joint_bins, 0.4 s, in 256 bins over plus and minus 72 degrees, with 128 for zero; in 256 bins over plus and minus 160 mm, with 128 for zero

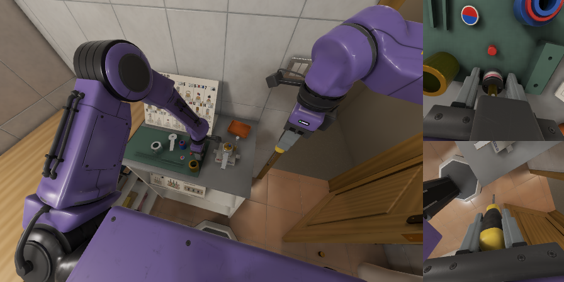R joints 145 40 67 114 98 108 -40, 377 -118 357, 0 0 -100, 94 -33 0, 30. L joints 129 -1 13 106 -16 -29 127, 466 165 23, 0 0 -100, 100 -1 0, 46. Torso joints 798. Base. Head 14 54. Camera 121 18 654, 56 14 -81, 25 -97 0

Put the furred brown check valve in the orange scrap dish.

128 128 128 128 128 128 128 55 143 132 131 134 134 117 129 125 128 128 128 128 128 128
